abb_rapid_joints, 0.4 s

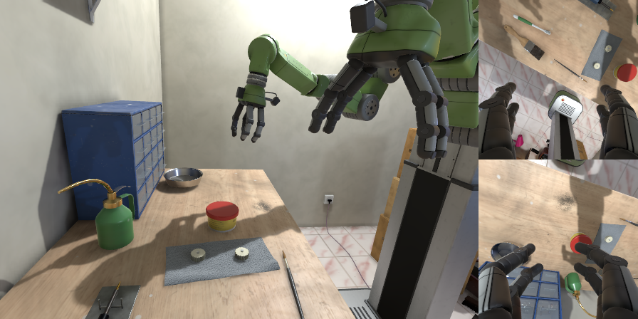R joints -19 29 70 16 135 129 48, 633 4 235, 18 9 -98, -28 96 4, 61, tips 18 -43 147, 18 34 147, -18 34 147, -18 -34 147. L joints 28 26 94 2 74 -163 164, 525 429 324, 8 3 -100, 47 -88 1, 126, tips 18 74 147, 18 -74 147, -18 -74 147, -18 74 147. Torso joints 769. Camera 739 729 376, -12 -95 -29, -99 11 5
T_ROB_R: MoveAbsJ [-19.4,28.7,70.2,15.5,135.3,128.6,47.8], vmax, fine, tool0;
T_ROB_R: g_MoveTo 61.0;
T_ROB_R: Set_thumb [18.4,-43.2,146.7];
T_ROB_R: Set_index [18.4,33.8,146.8];
T_ROB_R: Set_middle [-18.4,33.8,146.9];
T_ROB_R: Set_ring [-18.4,-33.5,146.8];
T_ROB_L: MoveAbsJ [27.7,26.2,94.4,2.3,73.7,-163.0,163.8], vmax, fine, tool0;
T_ROB_L: g_MoveTo 126.1;
T_ROB_L: Set_thumb [18.4,74.0,146.6];
T_ROB_L: Set_index [18.4,-74.1,146.5];
T_ROB_L: Set_middle [-18.4,-74.1,146.5];
T_ROB_L: Set_ring [-18.4,74.1,146.5];
Set_torso [769.4];

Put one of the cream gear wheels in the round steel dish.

T_ROB_R: MoveAbsJ [-27.0,34.5,59.6,21.2,141.7,118.1,52.0], vmax, fine, tool0;
T_ROB_R: g_MoveTo 36.4;
T_ROB_R: Set_thumb [18.4,-28.0,144.8];
T_ROB_R: Set_index [18.4,14.7,142.9];
T_ROB_R: Set_middle [-18.4,14.7,142.9];
T_ROB_R: Set_ring [-18.4,-14.4,142.9];
T_ROB_L: MoveAbsJ [28.1,26.8,94.0,2.2,73.6,-163.1,163.2], vmax, fine, tool0;
